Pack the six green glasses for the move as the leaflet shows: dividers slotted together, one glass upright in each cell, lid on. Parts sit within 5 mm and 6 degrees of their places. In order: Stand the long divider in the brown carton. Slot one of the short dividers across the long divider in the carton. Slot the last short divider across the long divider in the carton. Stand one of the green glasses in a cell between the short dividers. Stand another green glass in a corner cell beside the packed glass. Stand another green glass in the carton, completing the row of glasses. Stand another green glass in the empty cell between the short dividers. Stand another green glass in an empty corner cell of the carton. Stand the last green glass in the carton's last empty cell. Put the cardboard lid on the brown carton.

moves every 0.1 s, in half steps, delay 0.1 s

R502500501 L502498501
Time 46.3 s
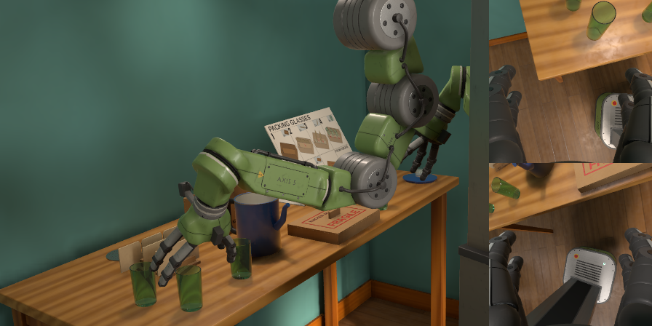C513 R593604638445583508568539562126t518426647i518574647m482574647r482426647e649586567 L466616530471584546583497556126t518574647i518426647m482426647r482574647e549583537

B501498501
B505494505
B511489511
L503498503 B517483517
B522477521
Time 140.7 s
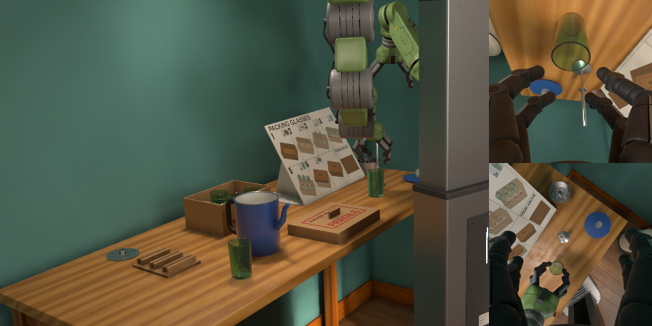C513 R619569796502591542600501494126t518426647i518574647m482574647r482426647e641561714 L602629772524588541413500549064t519540647i518460647m482467647r482533647e569578671

L505544507502500501500
L503530502
L501514498
hold
hold
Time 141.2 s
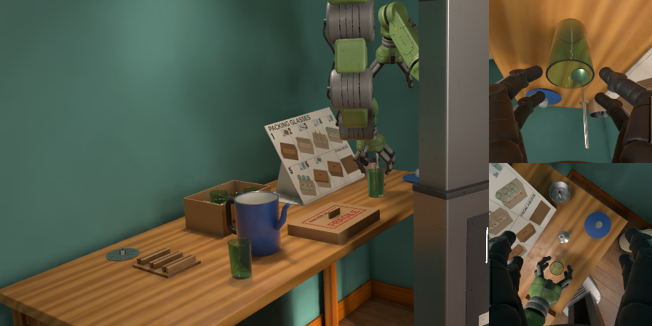C513 R619569796502591542600501494126t518426647i518574647m482574647r482426647e641561714 L603638773523588541413500549068t519542646i518459647m482458647r482542647e570580672

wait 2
Lt500497500i500503500m500503500r500497500
Lt500491500i500508500m500508500r500492500
Lt500498500i500502500m500502500r500498500
Lt500494499i500510499m500510499r500490499
Lt500497500i500504500m500504500r500496500
Lt500495500i500505500m500505500r500495500
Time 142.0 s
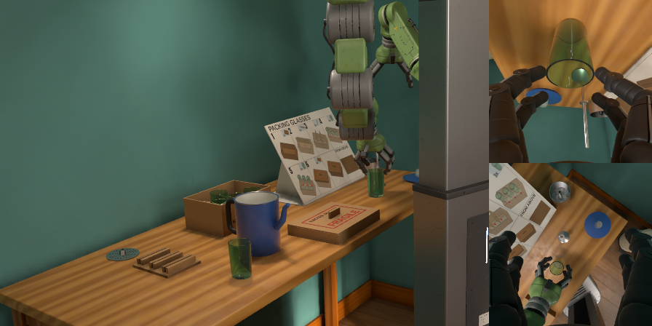C513 R619569796502591542600501494126t518426647i518574647m482574647r482426647e641561714 L603638773523588541413500549057t519537646i518463647m482463647r482537646e570580672

Lt500497500i500505500m500504500r500497500
Lt500492499i500515497m500512498r500488498
Lt500486497i500523494m500519495r500481495
Lt500485497i500524494m500518495r500482495
Lt500481496i500525494m500514496r500486496
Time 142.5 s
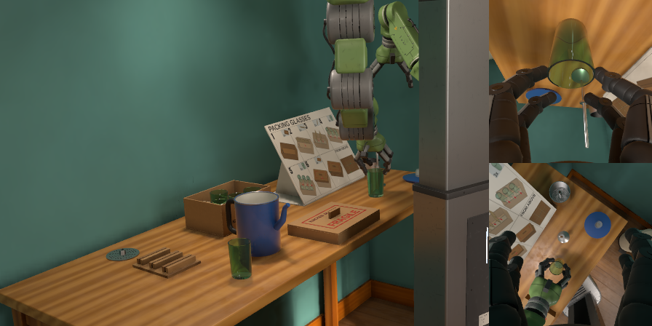C513 R619569796502591542600501494126t518426647i518574647m482574647r482426647e641561714 L603638773523588541413500549052t519534647i518467646m482477645r482523645e570580672

Lt500485497i500520496m500503500r500497500
Lt500488498i500515497m500495502r500505502
Lt500492499i500513498m500490504r500510504
Lt500494499i500510498m500489503r500511503
L498496499t500493499i500511499m500493502r500507502
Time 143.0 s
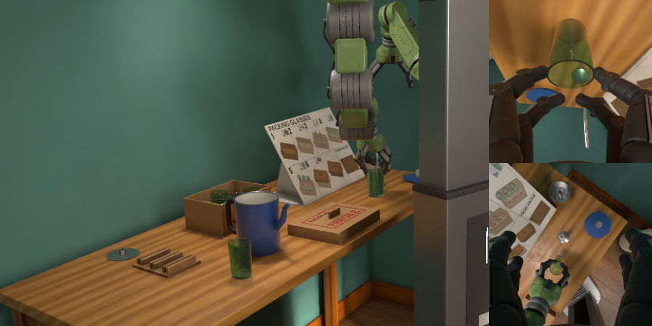C513 R619569796502591542600501494126t518426647i518574647m482574647r482426647e641561714 L603638773523588541413500549051t519534647i518466647m482484644r482516643e570580672

L495486496t500488497i500518496m500503498r500497498
L487472494t500482495i500526493m500513495r500487495
L461464485500496500500t500481495i500527492m500514495r500486495
L434462473500494500500i500528492
L409458463500490500500m500504499r500496500
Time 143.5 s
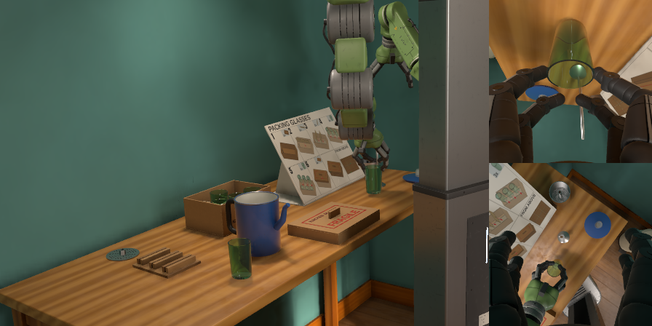C513 R619569796502591542600501494126t518426647i518574647m482574647r482426647e641561714 L599633772523588541413500549050t519533646i518466647m482488642r482512641e569579671

L394454459500488500500
L387452456500486500500
L386452458500484500500
L384454459499482502500
L382456462499480502500
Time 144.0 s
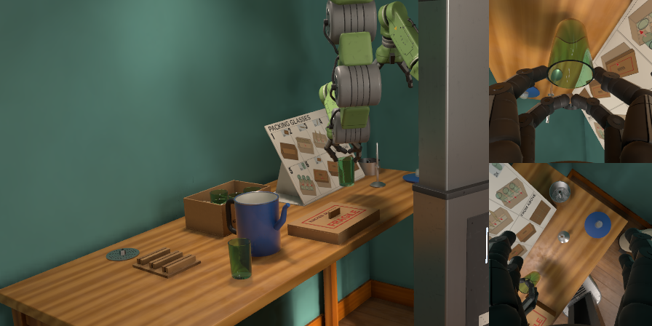C513 R619569796502591542600501494126t518426647i518574647m482574647r482426647e641561714 L573622763519588544408500539050t519533646i518467647m482492641r482508641e563579659

L382460465499478502500e488496486
L380460468500478500500e489496494
L377462471500478500500e486494504
L375462475499478502500
L375466477499478502500
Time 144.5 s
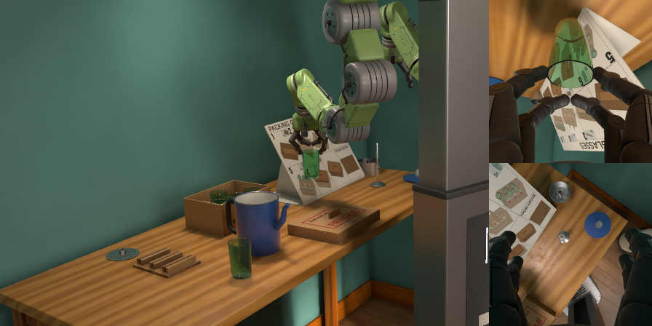C513 R619569796502591542600501494126t518426647i518574647m482574647r482426647e641561714 L542612754511588546402501522050t519533646i518467647m482492641r482508641e560577655

L374468482499480502500
L373470486499480502500
L373472489500480503500
L372478490500482503500
L375486490499484502500
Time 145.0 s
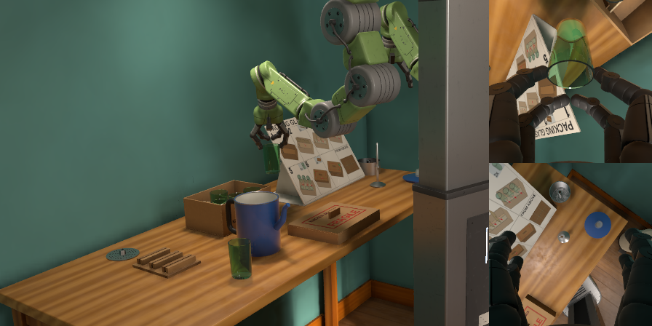C513 R619569796502591542600501494126t518426647i518574647m482574647r482426647e641561714 L510604750502588547400501504050t519533646i518467647m482492641r482508641e552573662

L382500491500486500500
L398516493502488501500
L433528495500490503500
L467532497
L490522497
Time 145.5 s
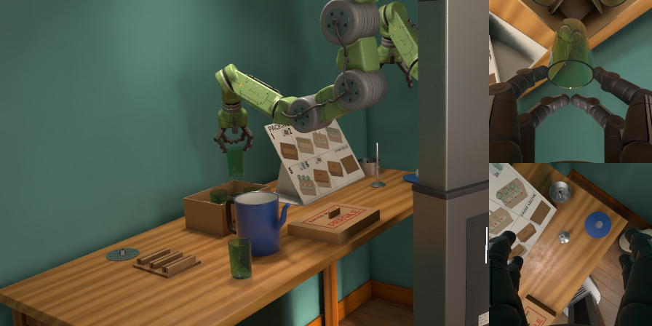C513 R618569796502591542600501494126t518426647i518574647m482574647r482426647e641561714 L482606749497588547400501493050t519533646i518467647m482492641r482508641e539571668

hold
hold
hold
hold
hold
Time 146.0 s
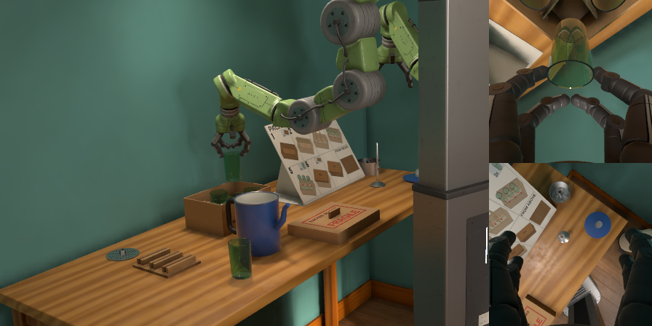C513 R619569796502591542600501494126t518426647i518574647m482574647r482426647e641561714 L481609749496588547400500492050t519533646i518467647m482492641r482508641e539572668

L504516498
L505536497502498501500
L505556497
L504564498
L501570498
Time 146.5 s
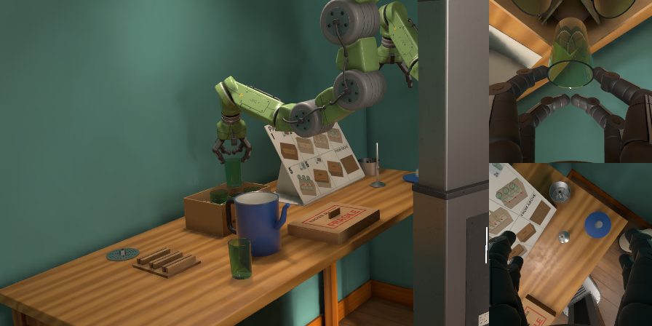C513 R619569796502591542600501494126t518426647i518574647m482574647r482426647e641561714 L481616749496588547400500491050t519533646i518467647m482492641r482508641e540574667

L501570498
L501564498
L501556498
L501538498
L502524497
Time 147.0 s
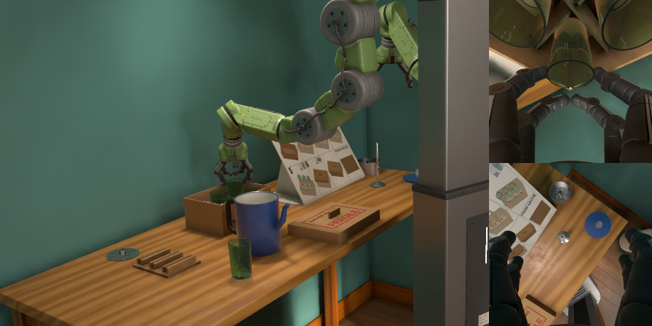C513 R619569796502591542600501494126t518426647i518574647m482574647r482426647e641561714 L481634749496588547400500492050t519533646i518467647m482492641r482508641e541579667

hold
L502502497
hold
L501500498
Lt500504500i500502500
Lt500512500i500492501
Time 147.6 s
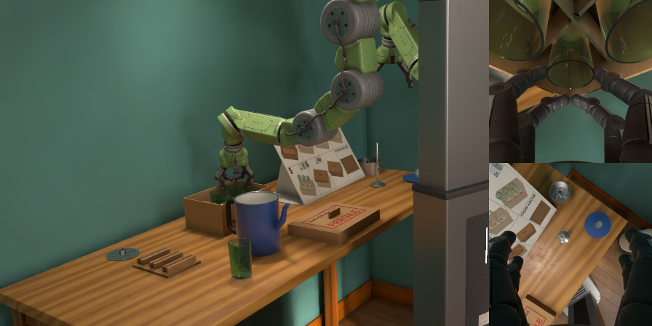C513 R619569796502591542600501494126t518426647i518574647m482574647r482426647e641561714 L481637749495588547400499491050t519533646i518467647m482492641r482508641e541580666

Lt500513500
Lt500511499i500492500
Lt500501500
Lt500494500i500500499
Lt500489500i500502499
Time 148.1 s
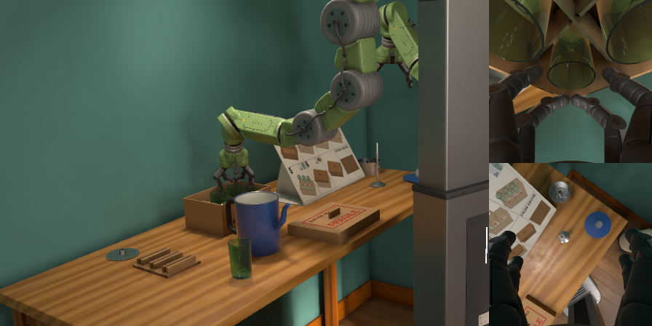C513 R619569796502591542600501494126t518426647i518574647m482574647r482426647e641561714 L481637749495588547400499491070t519545646i518458647m482492641r482508641e541580666

Lt500493500
Lt500499500
hold
Lt500503500
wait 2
L501482498
L499466494
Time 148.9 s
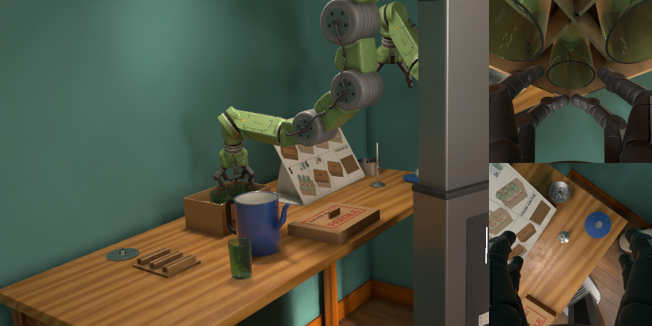C513 R619569796502591542600501494126t518426647i518574647m482574647r482426647e641561714 L481637749495588547400499491063t519539646i518461647m482492641r482508641e541580666

L489456476
L474458449501498498500
L459462419497488495500
L448468395491476493500
L441472384487464490500
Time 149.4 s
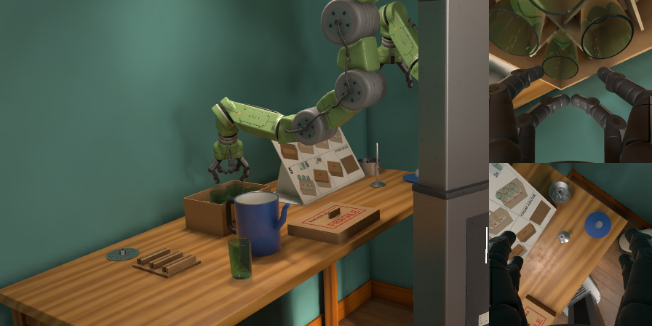C513 R619569796502591542600501494126t518426647i518574647m482574647r482426647e641561714 L476628739495588547401501488063t519539646i518461647m482492641r482508641e541578663

L440474383487456490500
L444476381486448489500
L448476379485444490500
L459478375483438492500
L470478371485434493500
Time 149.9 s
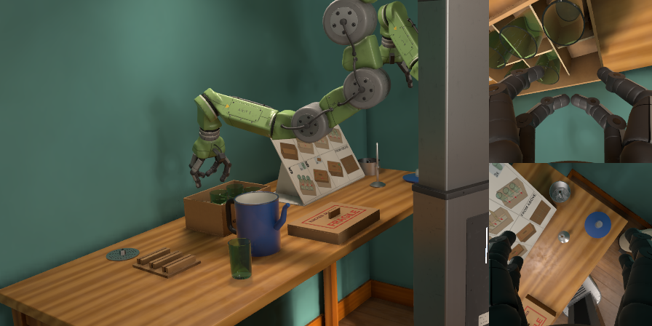C513 R619569796502591542600501494126t518426647i518574647m482574647r482426647e641561714 L461621709487593534413506451063t519539646i518461647m482492641r482508641e539575657

L485480368485432496500
L496482367487430500500
L510486368488428503500
L525486369491428505500
L541490371491430508500
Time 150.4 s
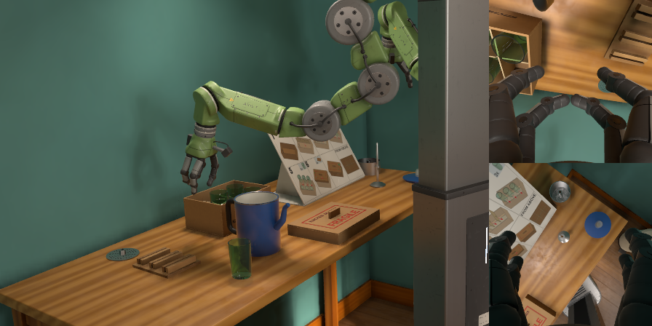C513 R619569796502591542600501494126t518426647i518574647m482574647r482426647e641561714 L457617676476596512456501410063t519539646i518461647m482492641r482508641e546573650

L553492376494432511500
L562496380494434513500
Re500498500 L568498383496436515500e593512492
L574504385498442516500
L574510388499448517500
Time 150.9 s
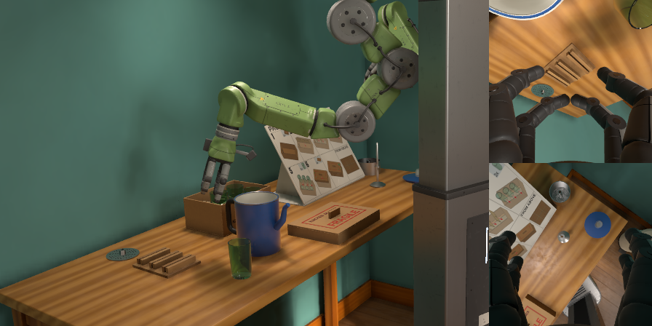C513 R619569796502591542600501494126t518426647i518574647m482574647r482426647e641560714 L470615644465593491514496401063t519539646i518461647m482492641r482508641e566575646

L568524395498456516500
L559536409497464513500
L539542439498474509500
L521540468499484507500
L508528486
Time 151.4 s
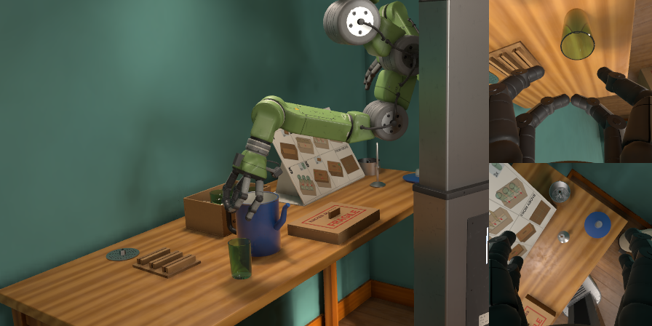C513 R619569796502591542600501494126t518426647i518574647m482574647r482426647e641560714 L485621620460589478548500412063t519539646i518461647m482492641r482508641e584576651

hold
hold
hold
L495516496t500499500i500501500m500470506r500530505
L492534494t500503500i500497500m500466506r500534505
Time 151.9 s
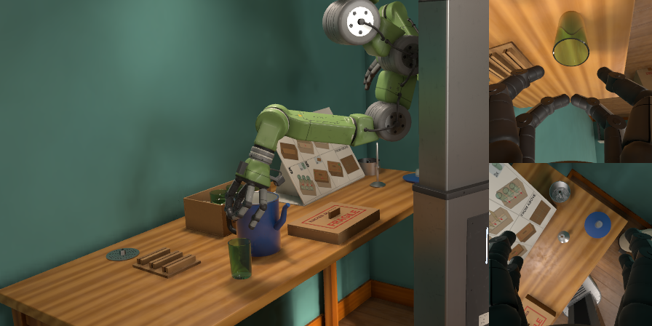C513 R619569796502591542600501494126t518426647i518574647m482574647r482426647e641560714 L486625618459588476550500414063t519539646i518461647m482492641r482508641e586576652

L489550491500498500500
L491554493500498497500
L491544493i500499500
L494530495500500500500
L498516496
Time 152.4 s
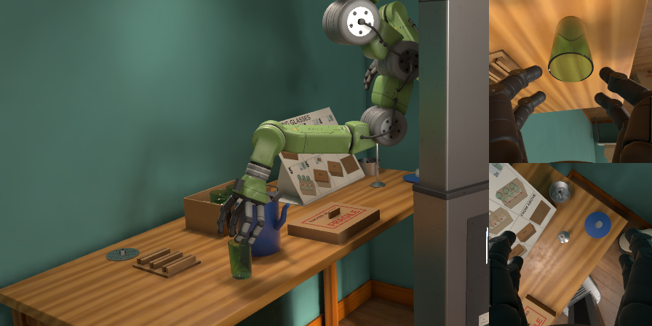C513 R619569796502591542600501494126t518426647i518574647m482574647r482426647e641560714 L483636617460589476551499414068t519542646i518458647m482459647r482542646e583579651

hold
hold
hold
Lt500494500i500506500m500506500r500494500
Lt500489500i500511500m500511500r500489500
Lt500497500i500505500m500505500r500495500
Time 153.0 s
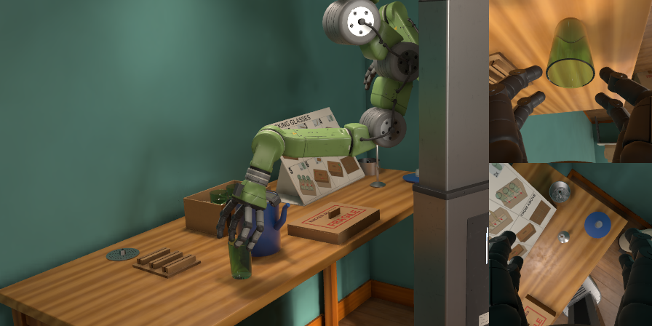C513 R619569796502591542600501494126t518426647i518574647m482574647r482426647e641560714 L483638616460588476551500414066t519541646i518459647m482459647r482541646e583580651

Lt500492499i500512498m500512498r500488498
Lt499500500i500501500m500503500r500497500
Lt500497500i500505500m500504500r500496500
Lt500491499i500512498m500509499r500491499
Lt500485497i500522495m500518495r500482496
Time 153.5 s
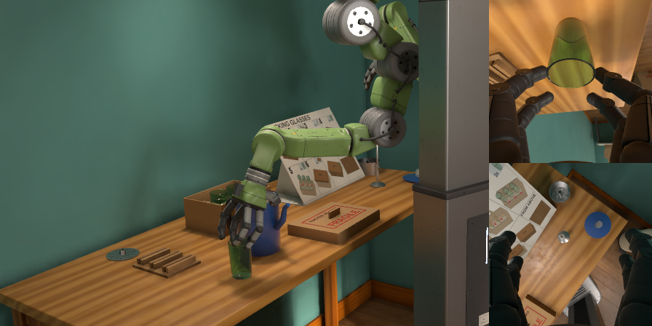C513 R619569796502591542600501494126t518426647i518574647m482574647r482426647e641560714 L483638616460588476551500414054t518535646i518465647m482470646r482531646e583580651

Lt500485496i500523494m500518494r500483495
Lt500482496i500525494m500514496r500486496
Lt500486498i500520496m500502501r500498500
Lt500490498i500515497m500494503r500506502
Lt500492499i500512498m500490504r500510504
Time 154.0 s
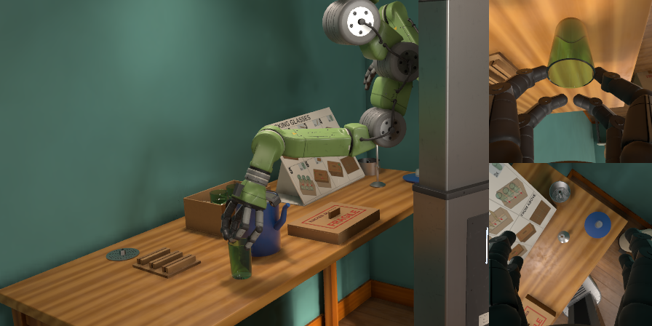C513 R619569796502591542600501494126t518426647i518574647m482574647r482426647e641560714 L483638616460588476551500414050t518533646i518467647m482489641r482511641e583580651

L499492502t500489498i500517497m500496501r500504502
L496478505t500483496i500525494m500507497r500493498
L482468519500502500500t500482496i500526493m500511496r500489496
L465464541500504500500t500482495
L445460563500506500500m500504499
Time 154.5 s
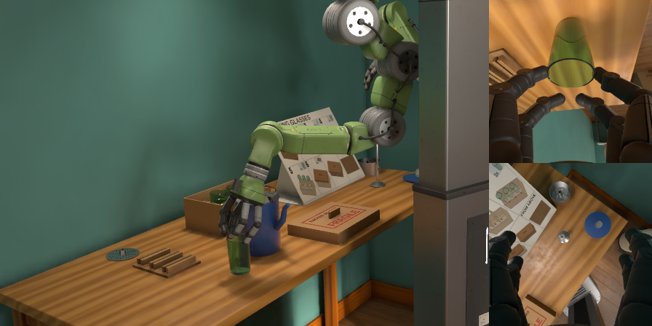C513 R619569796502591542600501494126t518426647i518574647m482574647r482426647e641560714 L482634618460588476551500414050t518533647i518467647m482488642r482513642e582579650

L431458581500510500500m500501500r500499500
L422454591502514501500
L421454596503514500500
L427454598503516500500
L435452601500518500500
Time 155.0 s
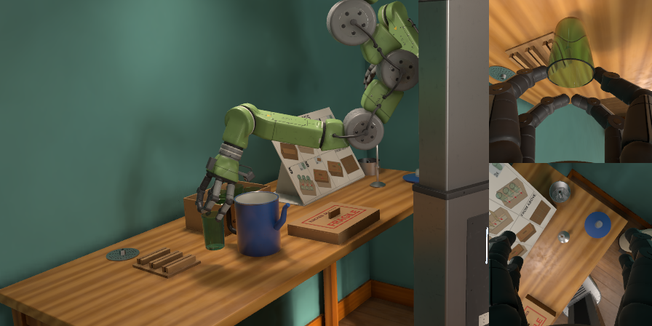C513 R619569796502591542600501494126t518426647i518574647m482574647r482426647e641560714 L464624639458588479543499410050t518533647i518467647m482492641r482509641e567579646

L447452606500518500500
L457450612502518501500
L469450616503518500500
L482450619503518500500
L494452620502518501500
